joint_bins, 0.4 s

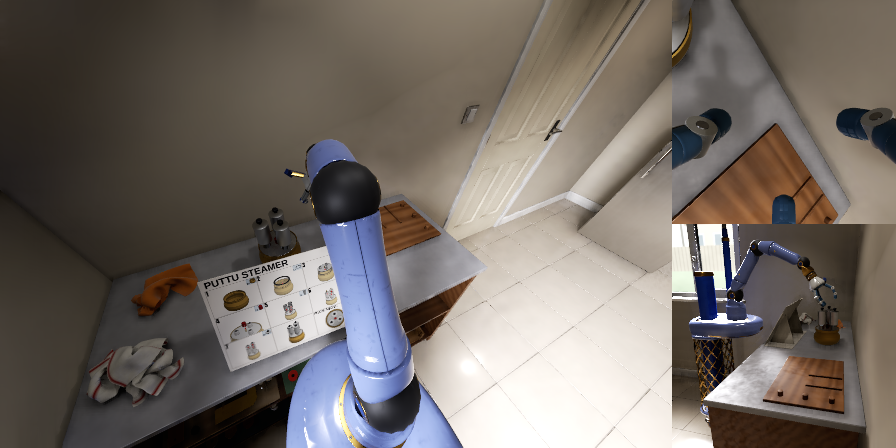R joints -3 26 -17 89 14 32 41, 681 -107 305, 57 -10 -81, 37 -85 37, 80, tips 0 -48 147, 42 24 147, -42 24 147. Torso joints 595. Base. Camera 15 116 785, 66 -31 -68, -42 -91 0

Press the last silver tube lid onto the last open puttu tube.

done
